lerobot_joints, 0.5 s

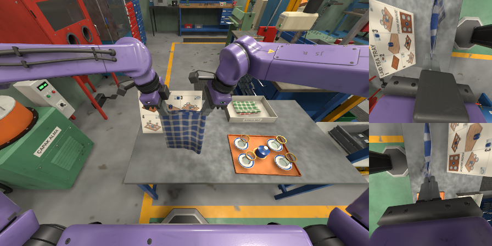R joints 145 35 56 108 112 78 -66, 458 -77 1215, 12 25 -96, 98 14 15, 3. L joints 150 31 51 107 -20 -76 -24, 459 77 1215, 13 -21 -97, -98 12 -15, 3. Torso joints 831. Base. Head 0 50. Camera 127 0 1543, 64 0 -77, 0 -100 0
{"right_j1.pos": 145.0, "right_j2.pos": 34.9, "right_j3.pos": 55.7, "right_j4.pos": 107.5, "right_j5.pos": 112.3, "right_j6.pos": 78.3, "right_j7.pos": -66.3, "right_grip.pos": 3, "left_j1.pos": 149.5, "left_j2.pos": 30.9, "left_j3.pos": 50.8, "left_j4.pos": 107.2, "left_j5.pos": -20.4, "left_j6.pos": -76.1, "left_j7.pos": -23.7, "left_grip.pos": 3, "t1.pos": 831.2, "forward.pos": 0.0, "left.pos": 0.0, "turn_left.pos": 0.0, "pan.pos": 0.1, "tilt.pos": 50.0}

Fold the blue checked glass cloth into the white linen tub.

{"right_j1.pos": 145.0, "right_j2.pos": 35.1, "right_j3.pos": 55.7, "right_j4.pos": 107.6, "right_j5.pos": 112.3, "right_j6.pos": 78.5, "right_j7.pos": -66.5, "right_grip.pos": 0, "left_j1.pos": 149.5, "left_j2.pos": 30.6, "left_j3.pos": 50.9, "left_j4.pos": 107.0, "left_j5.pos": -20.2, "left_j6.pos": -76.2, "left_j7.pos": -23.6, "left_grip.pos": 0, "t1.pos": 831.2, "forward.pos": 0.0, "left.pos": 0.0, "turn_left.pos": -3.4, "pan.pos": 0.2, "tilt.pos": 50.0}
